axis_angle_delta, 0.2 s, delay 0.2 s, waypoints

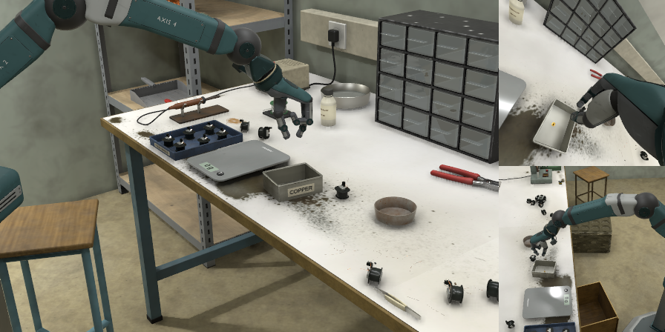R 384 -632 137, -1 2 -100, 44 -90 -2, 5, tips 15 32 124, 16 61 125, 6 44 74. Camera -961 -830 656, 89 20 -40, 20 -98 -5

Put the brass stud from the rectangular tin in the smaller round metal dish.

position: 0.0 0.0 -1.0; rotation: -0.57 0.46 0.68 0.4; gripper: 0.6; thumb: 0.0 0.0 0.0; index: 0.0 0.1 0.0; middle: 0.0 0.0 0.0
